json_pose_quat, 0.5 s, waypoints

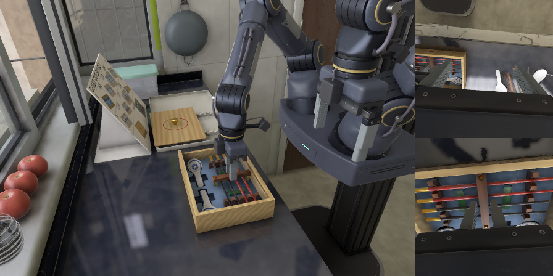R 446 127 53, 0 0 -100, 0 100 0, 23. L 311 348 276, 0 0 -100, 0 100 0, 110. Base. Camera 639 733 557, -18 -84 -52, -97 23 -4
{"right": {"position": [0.446, 0.127, 0.053], "rotation": [0.001, -0.001, 1.000, -0.002], "gripper": 0.023}, "left": {"position": [0.311, 0.348, 0.276], "rotation": [0.001, 0.000, -1.000, 0.000], "gripper": 0.110}, "base": [0.000, 0.000, 0.000]}

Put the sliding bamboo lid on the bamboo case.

{"right": {"position": [0.461, 0.071, 0.099]}, "left": {"rotation": [0.000, 0.000, -1.000, -0.001]}}
